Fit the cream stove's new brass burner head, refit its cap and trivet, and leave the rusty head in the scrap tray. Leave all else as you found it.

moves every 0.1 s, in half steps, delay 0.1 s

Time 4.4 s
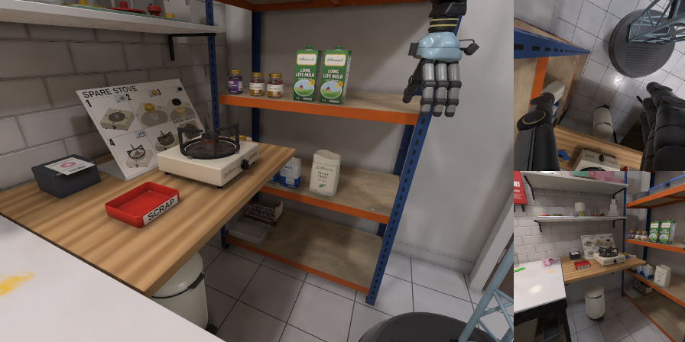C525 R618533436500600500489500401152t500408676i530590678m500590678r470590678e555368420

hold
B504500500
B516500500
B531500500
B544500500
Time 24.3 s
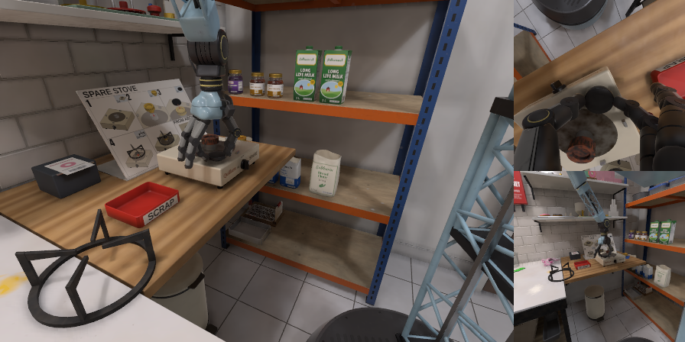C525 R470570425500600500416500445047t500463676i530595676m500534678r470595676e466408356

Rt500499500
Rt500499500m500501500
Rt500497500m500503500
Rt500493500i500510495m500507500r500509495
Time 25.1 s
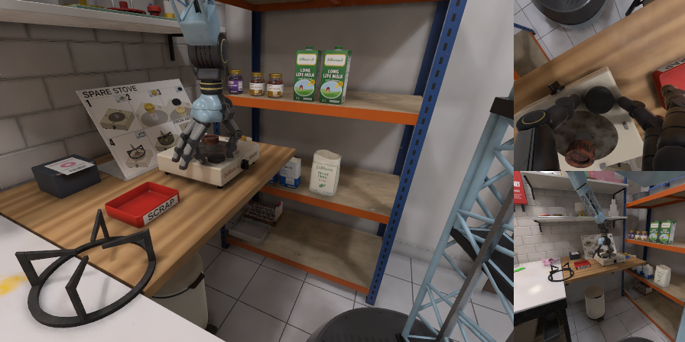C525 R470571425500600500417500445066t500455676i530611667m500544678r470612667e466409356

R500476500t500498500i500509493m500505500r500510492
R498454506t500498500i500506495m500499500
R493436525i500505497
R484436551i500503498m500497500
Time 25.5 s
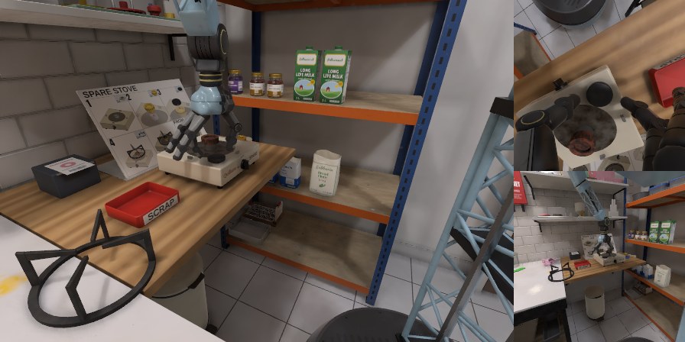C525 R469566426500600500416500445071t500454676i530621659m500549678r470623658e466405355

R474458580i500502499m500498500r500501499
R469480596
R469494599
R472504583
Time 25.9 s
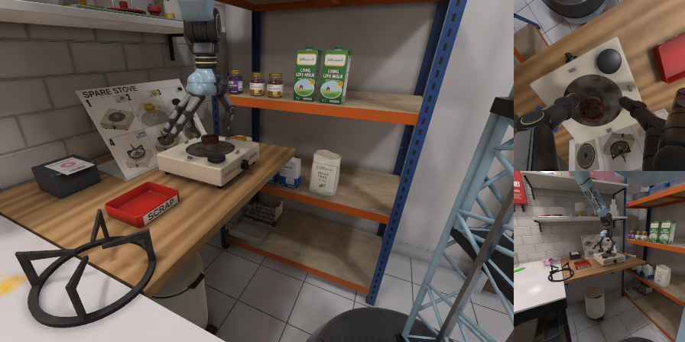C525 R463556444500600500417500445069t500453676i530625657m500546678r470624657e467403362

R484526551
R491542524t500502500m500498500
R497546507t500505500m500495500
R499538502m500495500
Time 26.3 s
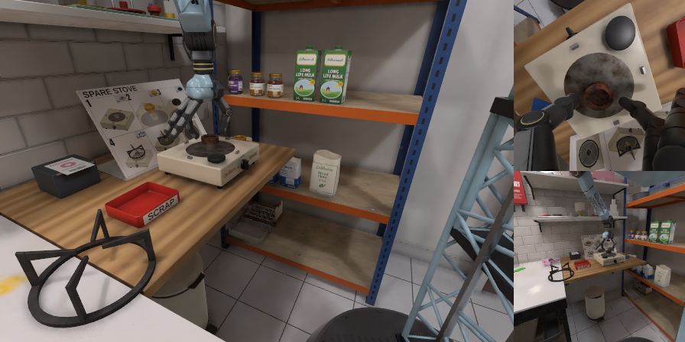C525 R460562454501600500417500445067t500454676i530625657m500545678r470624657e468412370

R501520498t500505500m500495500
Rt500505500m500495500
Rt500505500m500495500
Rt500501500m500495500
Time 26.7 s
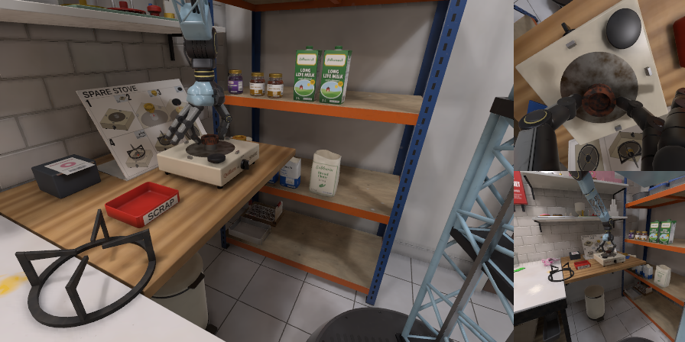C525 R460566454500600500416500445056t500459676i530625657m500539678r470624657e468416372

R500500500t500502500m500498500
Rt500511498i500497502m500484496r500496504
Rt500520495i500494505m500472491r500493506
Rt500524493i500493506m500465488r500493506
R500494500i500492506r500492506
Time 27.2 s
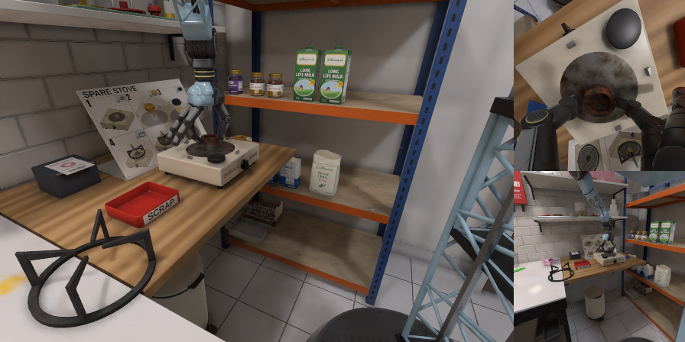C525 R460566454500600500417500445051t500461676i530621660m500536678r470620661e468415372

R500476500t500524493i500492506m500464488r500492506
R497460495i500492506r500492506
R491454480500502500500i500492505r500492505
R477464458500506500500i500492505r500492505
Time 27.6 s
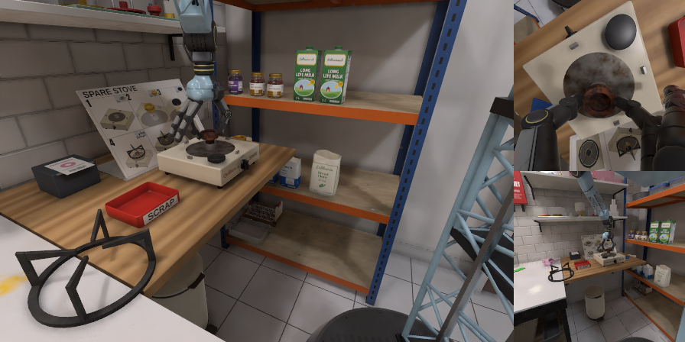C525 R460560453500600500416500445051t500462676i530611668m500536678r470611668e468412370

R464486433500508500500i500492505r500492505
R454504414500510500500i500492504r500492505
R451512404500512500500
R451510404500512500500e491494426
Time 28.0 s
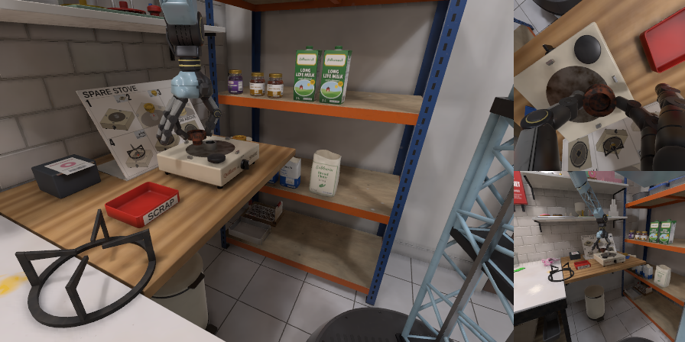C525 R452558438500600500413500451051t500462676i530601674m500536678r470601674e466408358

R451510404498510499500i500495502r500499500e493500430
R450510406498510499500e495504429
R451512404500512500500e498508426
R450508406502512501500r500498501e501504426
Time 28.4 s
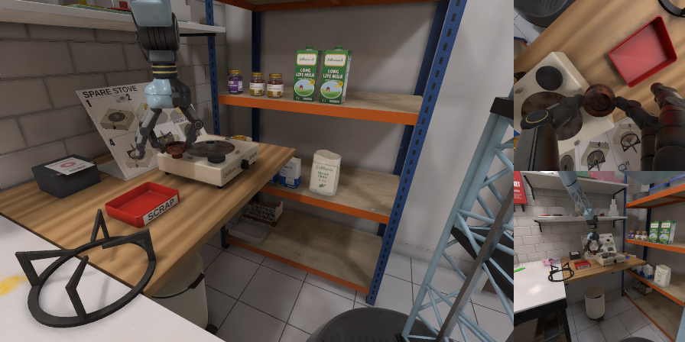C525 R441561417500600500409500459051t500462676i530595676m500536678r470599675e464408342

R451508404500510500500
R453514408499510502500
R457528419499510502500
R466538437500506500500
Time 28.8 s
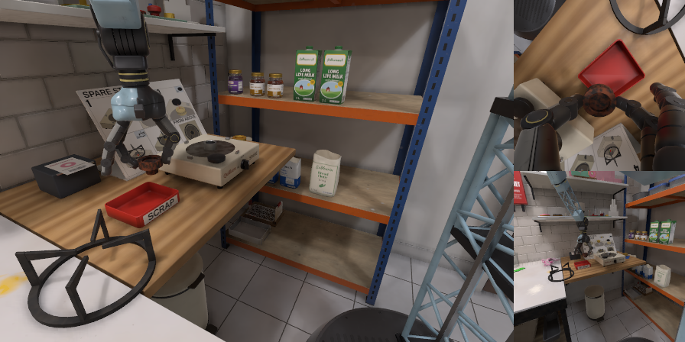C525 R432563399500600500406500466051t500462676i530595676m500536678r470597676e465410326

R482542465500504500500
R493534489
R500518500
hold
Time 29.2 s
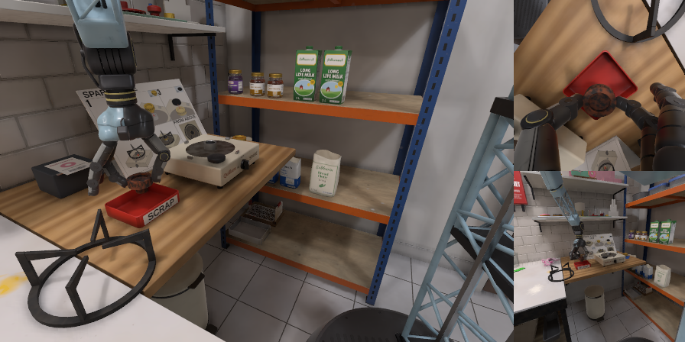C525 R427572390500600500405500469051t500462676i530595676m500536678r470597676e465417321

hold
hold
R499518502
R497536500
